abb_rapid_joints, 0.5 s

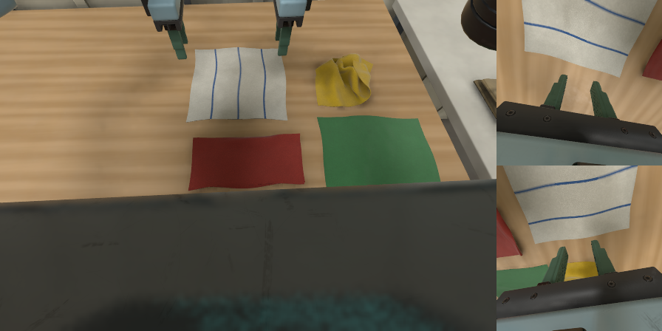R joints 123 11 -108 55 -75 81 -48, 637 -103 942, 1 -1 -100, 100 1 1, 40. L joints 121 15 -102 58 100 -84 -47, 635 126 944, 0 0 -100, -100 -2 0, 40. Torso joints 419. Base. Head -3 66. Camera 167 -3 1303, 41 -2 -91, -5 -100 0
T_ROB_R: MoveAbsJ [123.4,10.6,-107.8,55.3,-74.6,81.4,-48.5], vmax, fine, tool0;
T_ROB_R: g_MoveTo 40.2;
T_ROB_L: MoveAbsJ [121.1,15.0,-101.9,58.2,100.5,-84.0,-47.1], vmax, fine, tool0;
T_ROB_L: g_MoveTo 40.2;
Set_torso [418.7];
Set_base [0.0,0.0,0.0];
Set_head [-2.9,65.8];

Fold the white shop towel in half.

T_ROB_R: MoveAbsJ [118.3,10.6,-109.2,54.5,-77.1,76.8,-47.7], vmax, fine, tool0;
T_ROB_L: MoveAbsJ [115.2,12.2,-102.0,53.4,97.4,-80.2,-49.9], vmax, fine, tool0;
